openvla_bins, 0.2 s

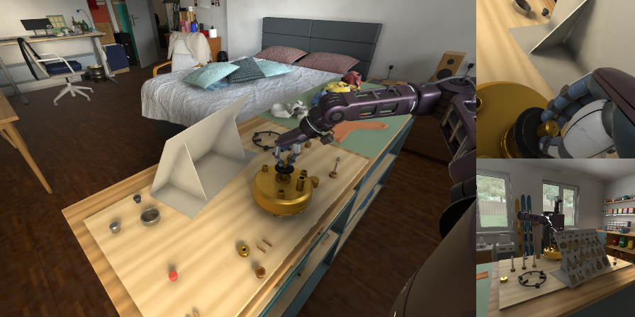R 141 12 694, 1 82 58, -97 -14 22, 11, tips 10 27 104, 21 50 105, 5 51 105, -8 34 48, -18 34 43. Base. Camera 573, -1 -82 -58

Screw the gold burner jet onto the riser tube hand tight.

128 128 128 128 128 128 69 129 124 128 128 132 128 128 131 128 128 128 131 128 128 130 128 128 128
